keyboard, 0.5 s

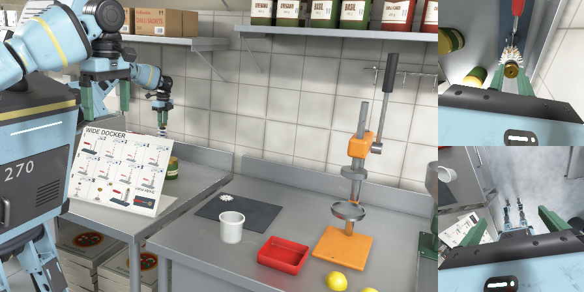R -249 194 871, 0 100 0, -43 0 -90, 110. L -263 474 1876, -2 100 0, 54 1 84, 27. Base. Camera 684, 1 29 96, 100 -5 0

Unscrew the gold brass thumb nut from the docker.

L> i1 q56 l1 x27
